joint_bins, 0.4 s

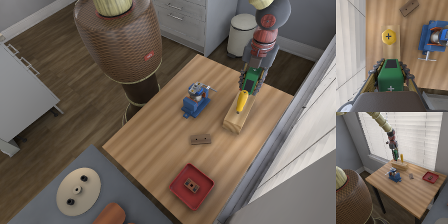R joints -10 35 33 75 -3 36 91, 671 106 146, 3 -3 -100, -98 -21 -2, 41. Torso joints 368. Camera 840 -403 737, -46 31 -83, 71 70 -13

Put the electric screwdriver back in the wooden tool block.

128 129 128 128 127 128 129 131 128
